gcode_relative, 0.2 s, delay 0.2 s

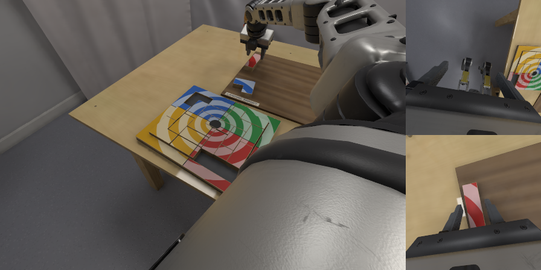R 444 -734 820, 10 -47 -88, -98 -21 0, 51. L 388 112 1068, 0 0 -100, 0 -100 0, 110. Base. Head -46 52. Camera 93 -54 1190, 43 -45 -78, -72 -70 0

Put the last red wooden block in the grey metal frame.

T1 G91 G1 X0.4 Y0.0 Z-5.4
